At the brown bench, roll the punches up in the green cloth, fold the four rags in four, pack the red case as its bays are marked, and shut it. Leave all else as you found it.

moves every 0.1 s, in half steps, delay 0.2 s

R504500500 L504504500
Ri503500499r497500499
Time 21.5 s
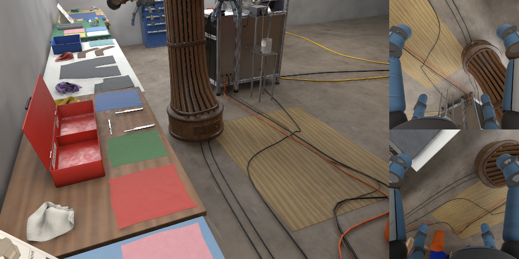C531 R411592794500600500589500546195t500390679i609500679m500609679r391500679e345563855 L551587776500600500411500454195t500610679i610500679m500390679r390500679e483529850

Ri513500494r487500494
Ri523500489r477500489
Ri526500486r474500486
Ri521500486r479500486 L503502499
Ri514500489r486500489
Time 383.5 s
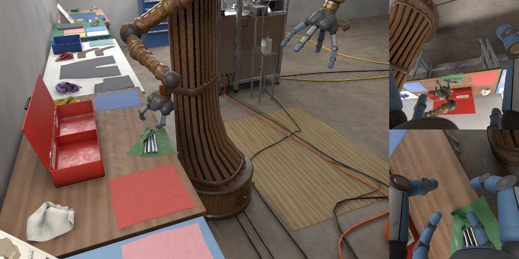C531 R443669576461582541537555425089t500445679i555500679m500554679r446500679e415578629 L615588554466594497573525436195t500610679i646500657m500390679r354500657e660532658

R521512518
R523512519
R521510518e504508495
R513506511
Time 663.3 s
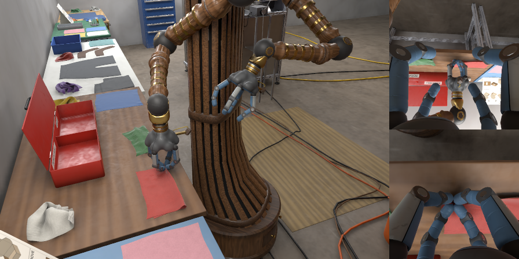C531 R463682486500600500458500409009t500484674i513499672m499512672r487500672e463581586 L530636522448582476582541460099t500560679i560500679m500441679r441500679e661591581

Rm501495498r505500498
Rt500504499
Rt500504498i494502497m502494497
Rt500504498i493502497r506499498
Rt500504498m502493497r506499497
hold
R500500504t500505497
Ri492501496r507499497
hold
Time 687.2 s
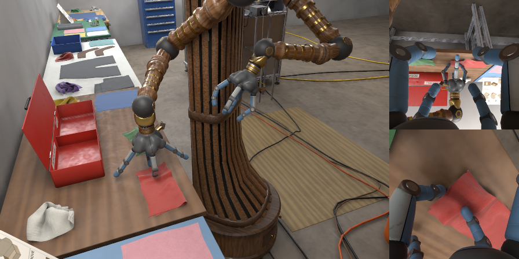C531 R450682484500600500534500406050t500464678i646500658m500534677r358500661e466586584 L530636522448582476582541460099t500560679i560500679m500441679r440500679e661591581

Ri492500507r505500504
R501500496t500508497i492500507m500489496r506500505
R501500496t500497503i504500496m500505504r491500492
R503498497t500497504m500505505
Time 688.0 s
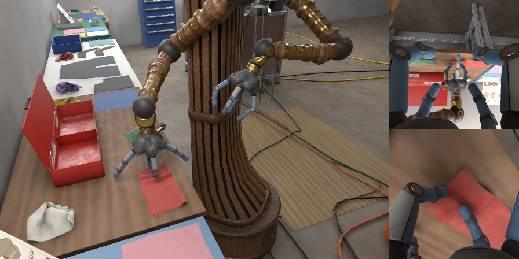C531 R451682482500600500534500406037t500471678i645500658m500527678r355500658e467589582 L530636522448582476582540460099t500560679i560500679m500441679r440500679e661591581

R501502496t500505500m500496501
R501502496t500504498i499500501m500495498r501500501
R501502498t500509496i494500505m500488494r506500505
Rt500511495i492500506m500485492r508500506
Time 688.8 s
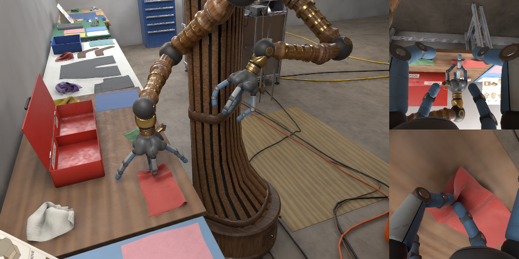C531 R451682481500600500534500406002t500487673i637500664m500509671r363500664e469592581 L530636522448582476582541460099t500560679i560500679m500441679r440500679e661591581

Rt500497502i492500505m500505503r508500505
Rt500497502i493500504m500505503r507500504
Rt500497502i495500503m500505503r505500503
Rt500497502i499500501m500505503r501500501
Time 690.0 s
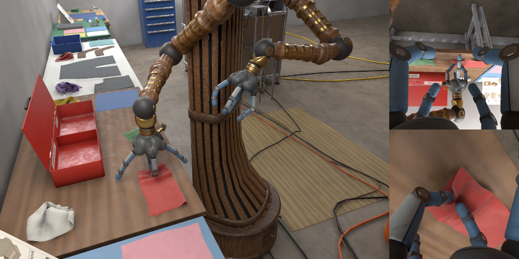C531 R451682481500600500534500406016t500482677i638500664m500518677r362500664e469592581 L530636522448582476582541460099t500560679i560500679m500441679r440500679e661591581

Rt500496501i506500495m500504501r495500495
R499496504t500493500i504500497m500508501
R499496504t500498500m500503501
R499494504t500494500m500507500
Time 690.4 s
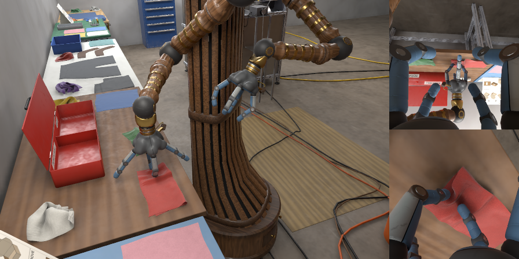C531 R451681481500600500534500406028t500476679i645500659m500523678r356500659e469592582 L530636522448582476582541460099t500560679i560500679m500441679r440500679e661591581

R501494503t500498500m500502500r499500500
R501490503t500494500m500507500
R500482504t500498500m500502500
R499478504t500493500m500507500e490486505
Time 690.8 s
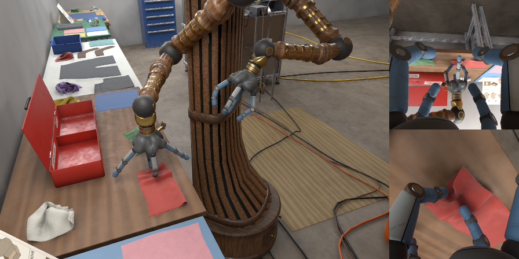C531 R451680482500600500534500406039t500471679i646500657m500529679r353500657e469591582 L530636522448582476582541460099t500560679i560500679m500441679r440500679e661591581

R499478504t500498500m500502500e482478504
R501478503t500493500m500507500e483480504
R501478503t500498500m500502500
R501480496500492500500t500493500m500507500e500502500
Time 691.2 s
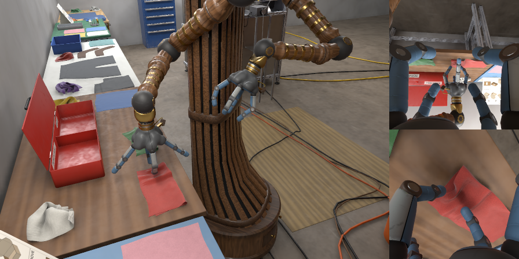C531 R451676482500600500534500406050t500465679i646500657m500534679r354500657e467588583 L530636522448582476582541460099t500560679i560500679m500441679r440500679e661591581

R506484489498482499500t500498500m500503500e512518492
R507486486500476500500t500494500m500507500e516526487
R505486487500474500500t500498500m500503500e514526484
R507486486500474500500t500494500m500507500e503514486
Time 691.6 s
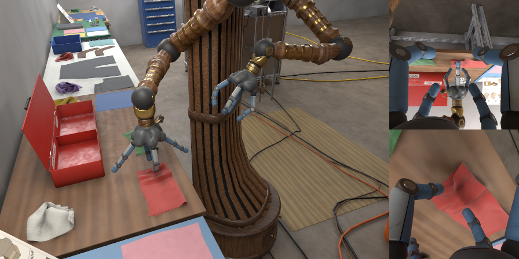C531 R452672480500600500542500409061t500459679i646500657m500540679r354500657e467588583 L530636522448582476582540460099t500560679i560500679m500441679r440500679e661591581

R506486485499474502500t500498500m500502500e497508486
R506486485500474500500t500494500m500506500e493504485
R507486488500474500500t500498500m500502500e486496486
R507486486500474500500t500494500m500506500e490500486
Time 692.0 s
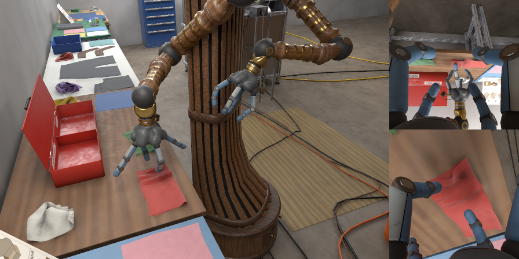C531 R453669477500600500560500420071t500454679i646500657m500545679r354500657e468592580 L530636522448582476582541460099t500560679i560500679m500441679r440500679e661591581

R506486485500476500500t500498500m500502500e504514484
R506486485500476500500t500494500m500506500e499510485
R507488488500474500500t500498500m500502500e486496486
R505486487499474502500t500494500m500507500
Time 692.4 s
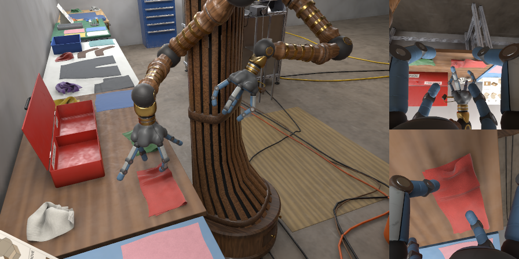C531 R454666473500600500574500433081t500449679i646500657m500550679r354500657e467593577 L530636522448582476582540460099t500560679i560500679m500441679r440500679e661591581

R506484485499476502500t500499500m500502500
R507486486500476500500t500494500m500507500e491498484
R507486488500474500500e506516483
R505490493500484500500m500504500e509516488
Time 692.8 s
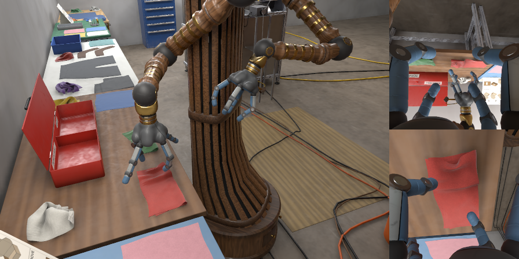C531 R455664470499600500585501447091t500444679i646500657m500555679r354500657e463590574 L530636522448582476582541460099t500560679i560500679m500441679r440500679e661592581

R503496497498494499500e504508495
hold
hold
hold
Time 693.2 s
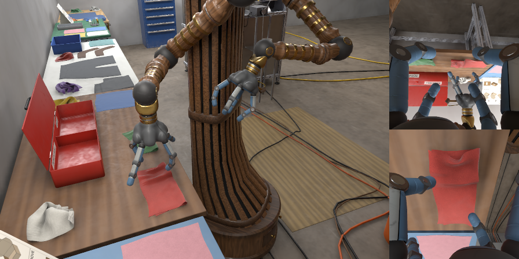C531 R456662468500600500591500458100t500440679i646500657m500560679r354500657e464593572 L530636522448582476582541460099t500560679i560500679m500441679r440500679e661591581

Rt500495502i496500503m500505502r504500503
Rt500485503i486500510m500520503r514500510
Rt500464503i475500516m500532502r525500516
Rt500458498i471500516m500542498r529500516
Rt500471497i477500511r523500511
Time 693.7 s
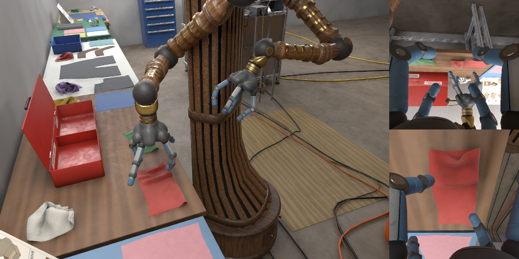C531 R456662468500600499591500458113t500434681i640500662m500566681r360500662e464593572 L530636522448582476582541460099t500560679i560500679m500441679r441500679e661592581

Rt500486497i487500506m500518497r513500506
Rt500494499
Rt500495499
Rt500499499
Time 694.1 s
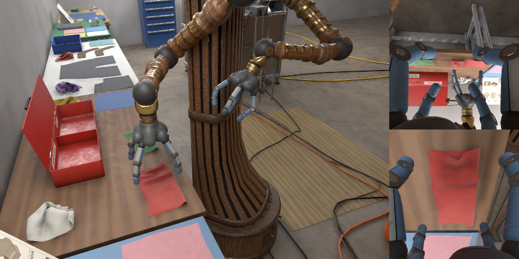C531 R456662468500600499591500458194t500393680i611500678m500607679r389500678e465593572 L530636522448582476582541460099t500560679i560500679m500441679r440500679e661592581

Rt500504500i498500500m500499500r502500500
R502502501t500504501i496500501m500496501r504500501
R503504499t500501500i499500500m500499500r501500500
R503504497t500502500i498500500m500498500r502500500
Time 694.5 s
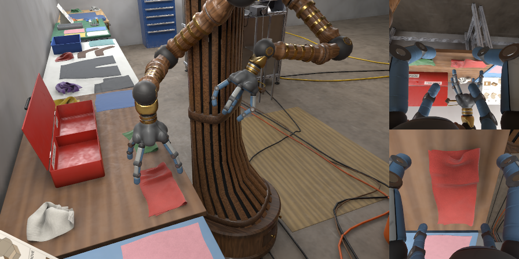C531 R456662468500600499591500458195t500391679i609500679m500609679r391500679e465593572 L530636522448582476582541460099t500560679i560500679m500441679r440500679e661592581

R503504497t500503501i495500502m500496502r505500502
R503506497t500500499i500500499m500500499r500500499
R503506497t500503499i497500499m500496499r503500499
R503504497m500493499
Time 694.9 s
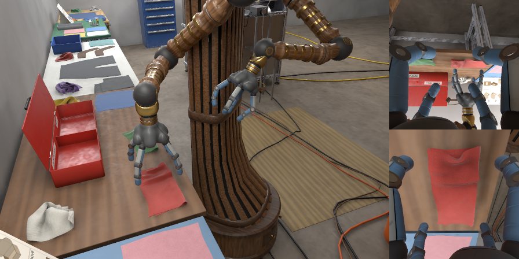C531 R457663467500600500591500458192t500394679i606500680m500606680r394500680e465593571 L530636522448582476582541460099t500560679i560500679m500441679r440500679e661592581

R503504497t500506500i495500499m500496499r505500499
R503506497i495500500m500496500r505500500
R503506497t500505500i495500500m500496500r505500500
R503506497t500508500i495500500m500495500r505500500
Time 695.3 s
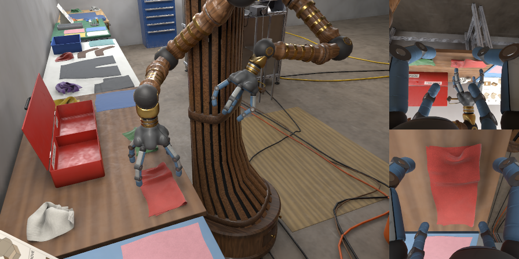C531 R457665466500600499591500458181t500398679i602500679m500599679r398500679e465594570 L530636522448582476582541460099t500560679i560500679m500441679r440500679e661592581

R503506497t500504500i495500500m500496500r505500500
R503506497t500506500i495500500m500496500r505500500
R503504497t500502500i495500500m500495500r505500500
R503504497t500506500i495500500m500495500r505500500
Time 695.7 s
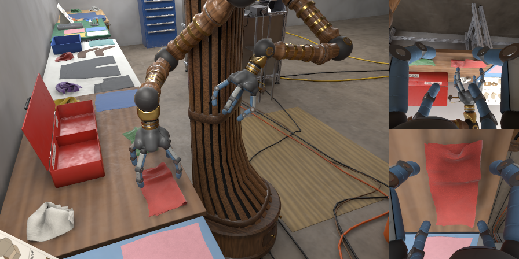C531 R458666465500600499591500458169t500406679i595500679m500595679r405500679e465595569 L530636522448582476582541460099t500560679i560500679m500441679r440500679e661592581

R503504497t500502500i495500500m500495500r505500500
R503506497t500507500i494500500m500495500r506500500
R503506497t500502500i494500500m500495500r506500500
R501504496t500507500i494500500m500495500r506500500
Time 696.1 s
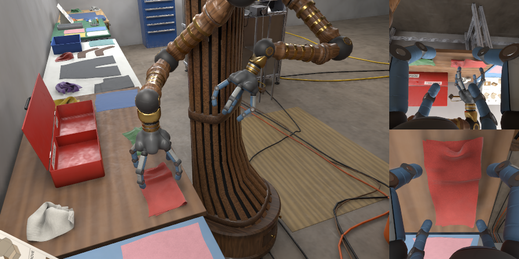C531 R458668464500600500591500458158t500411679i589500679m500589679r411500679e465596568 L530636522448582476582541460099t500560679i560500679m500441679r440500679e661592581

R501504496t500502500i494500500m500495500r506500500
R503506497t500507500i494500500m500495500r506500500
R503506497t500502500i494500500m500495500r506500500
R503504497t500507500i495500500m500495500r505500500
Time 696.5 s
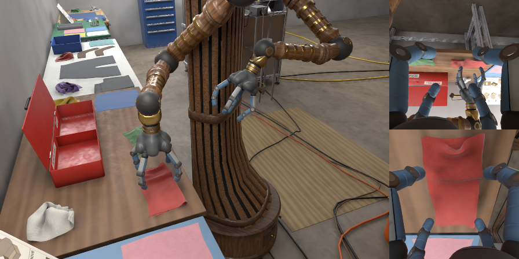C531 R459669463500600500591500458146t500417679i582500679m500583679r418500679e465596567 L530636522448582476582541460099t500560679i560500679m500441679r440500679e661592581

R503504497t500503500i495500500m500495500r505500500
R503506499t500502500i495500500m500495500r505500500
R503506499t500502500i495500500m500495500r505500500
R503506499t500503500i496500500m500495500r504500500
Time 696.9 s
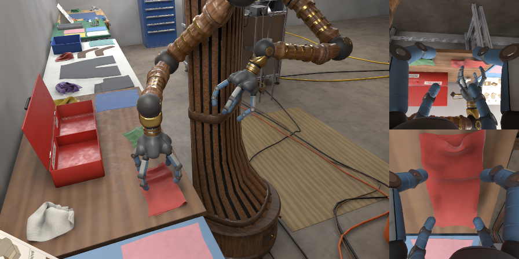C531 R460671462500600500591500458134t500423679i576500679m500577679r424500679e465597566 L530636522448582476582541460099t500560679i560500679m500441679r440500679e661592581

R503506499t500505500i495500500m500495500r505500500
R503506499t500505500m500495500
R501506498t500505500i495500500m500495500r505500500
R501508498t500505500i496500500m500495500r504500500
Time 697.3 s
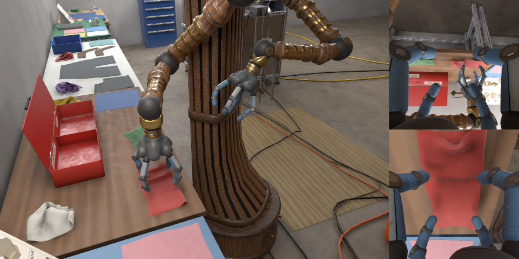C531 R460672461500600499591500458126t500426679i570500679m500572679r430500679e466598565 L530636522448582476582541460099t500560679i560500679m500441679r440500679e661592581

R503508499t500505500i495500500m500495500r505500500
R503506499t500505500i496500500m500495500r504500500
R503506499t500505500i495500500m500495500r505500500
R503506499t500505500i496500500m500495500r504500500
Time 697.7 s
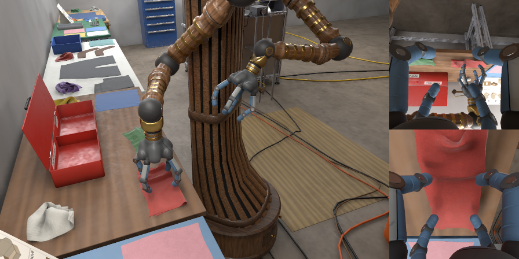C531 R460674460500600500591500458114t500433679i565500679m500566679r435500679e466598564 L530636522448582476582541460099t500560679i560500679m500441679r440500679e661592581

R503506499500500500500t500501500i499500500m500498500r501500500
R501506498t500505499i493500499m500492499r507500499
R501508498t500504500i496500500m500496500r504500500
R503510499t500503500i496500500m500496500r504500500
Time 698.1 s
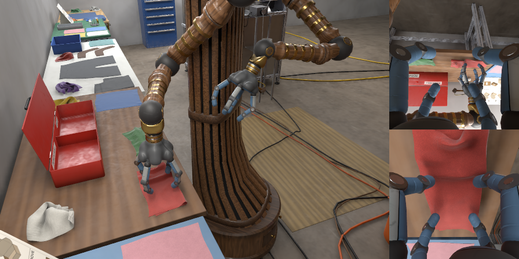C531 R461676459500600500591500458103t500438679i561500679m500561679r439500679e466599563 L530636522448582476582541460099t500560679i560500679m500441679r441500679e661592581

R502512501i500500501m500500501r500500501
R501512503t500501500m500501500
R501512503
R499510502
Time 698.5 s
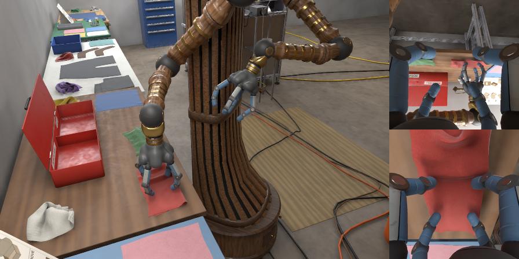C531 R461678459500600500591500458095t500442679i557500679m500556679r443500679e467600563 L530636522448582476582541460099t500560679i560500679m500441679r440500679e661592581

R499508502
R499506502
R499504502
R499504502
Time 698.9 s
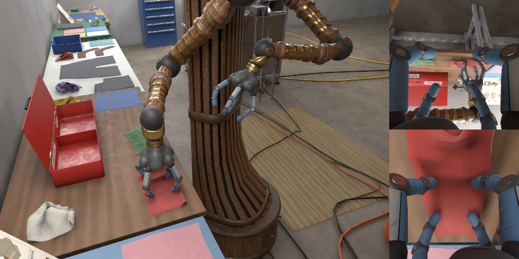C531 R461681459500600500591500458095t500443679i557500679m500557679r443500679e467600562 L530636522448582476582541460099t500560679i560500679m500441679r440500679e661592581

hold
hold
R499504502500494500500
R501504503500488500500
R501504503500486500500r500501500
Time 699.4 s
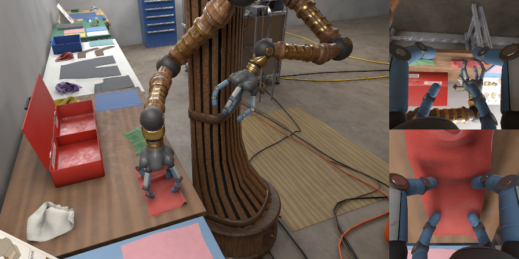C531 R461681459500600500591500458095t500443679i557500679m500557679r443500679e467600562 L530636522448582476582541460099t500560679i560500679m500441679r440500679e661592581

R501504503500486500500
R501504503500486500500i500498500
R500502504500486500500
R500502504500484500500m501500501
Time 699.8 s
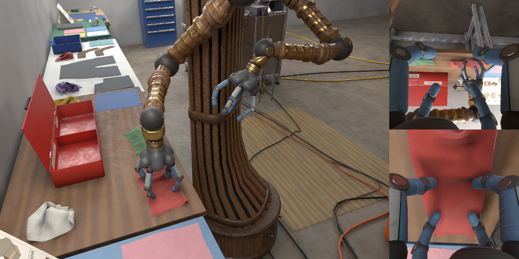C531 R461681459500600500594500466095t500443679i557501679m500557679r443499679e465598562 L530636522448582476582541460099t500560679i560500679m500441679r440500679e661592581

R501504503500484500500i501498500
R501502503500486500500
R501502503500486500500r499502500
hold
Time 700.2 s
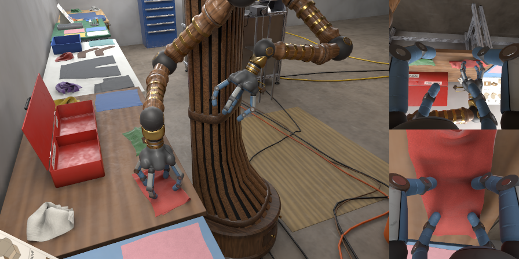C531 R461681459500600500597500476095t500443679i557500679m500557679r443499679e463596562 L530636522448582476582541460099t500560679i560500679m500441679r440500679e661592581

hold
Rr499501500
R500502504499498502500
R501502503499490502500i501500501m502501500
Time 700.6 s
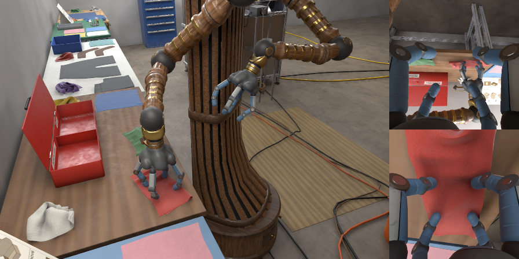C531 R462681459501600500598499482094t500443679i557499678m500557679r443500679e462595562 L530636522448582476582541460099t500560679i560500679m500441679r440500679e661592581

R501502503499480502500
R501504503502476501500e489490494
R501504503502476501500r499500501
R501502503499476502500m501501500r500499501e503504499
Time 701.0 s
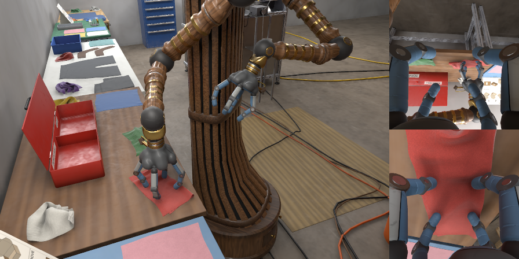C531 R462681459500600500600500491095t500443679i557501679m501557679r443501679e460594562 L530636522448582476582541460099t500560679i560500679m500441679r440500679e661592581

R501502503497476501500m501502500e516516504
R503504503500476500500
R501504503500476500500i501498500m500501500r499500500
R502504501499476502500
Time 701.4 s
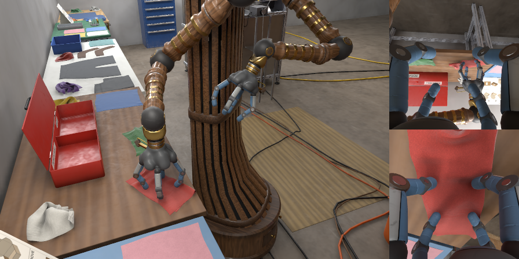C531 R462681459500600500600500509095t500443679i557501679m501558679r443500679e461594562 L530636522448582476582541460099t500560679i560500679m500441679r440500679e661592581

R501504503500476500500r499501500e493494497
R501504503500476500500e506508500
R501502503500476500500r499502500e515516501
R504502501500476500500
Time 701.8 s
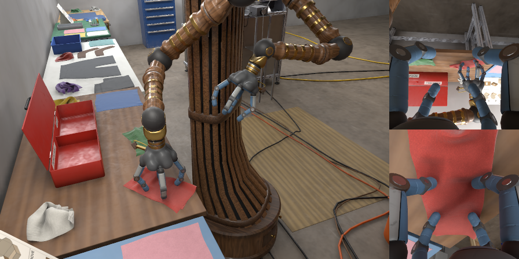C531 R462681459500600500597500526096t500443679i557500679m500558679r443499679e459592561 L530636522448582476582541460099t500560679i560500679m500441679r440500679e661591581

R502504501499476502500
R501502503499476502500i500498501e493492497
R501502503500476500500m500499500e506508500
R503504503500476500500r499501501e516518502
